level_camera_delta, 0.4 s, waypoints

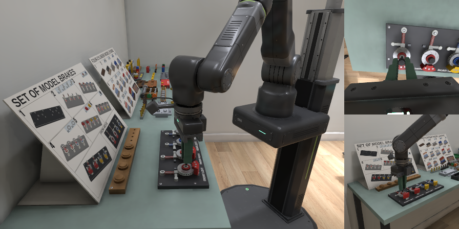R 38 334 514, 0 100 0, -19 0 98, 15. Base. Camera 405, 0 38 92, 100 0 0

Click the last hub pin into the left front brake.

R499507500500500500485 B500500500
